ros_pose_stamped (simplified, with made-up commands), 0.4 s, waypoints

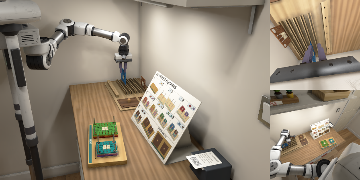R 784 76 151, 3 16 -99, -97 26 2, 18. Base. Camera -34 -1385 702, 49 78 -38, 85 -53 0
pose: {position: {x: 0.7844, y: 0.0763, z: 0.1508}, orientation: {x: -0.607, y: 0.791, z: 0.055, w: 0.058}}
gripper: {position: 0.0178}
base: {forward: 0.0000, left: 0.0000, turn_left: 0.000}

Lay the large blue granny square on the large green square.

pose: {position: {x: 0.8339, y: 0.1553, z: 0.1506}, orientation: {x: -0.608, y: 0.784, z: 0.079, w: 0.100}}
base: {forward: 0.0001, left: 0.0000, turn_left: 0.000}
